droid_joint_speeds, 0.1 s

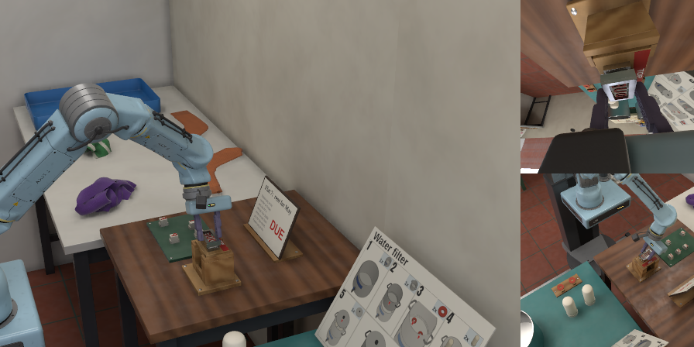R joints 19 41 34 98 -72 78 -73, 580 -42 121, -5 -40 -92, 100 -1 -5, 34. Torso joints 521. Base. Camera 95 -1497 991, 36 83 -42, 91 -41 -1

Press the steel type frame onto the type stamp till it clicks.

[0.00, 0.00, 0.00, 0.00, 0.00, 0.00, 0.00, 0.66, 0.000, 0.000, 0.000, 0.00]
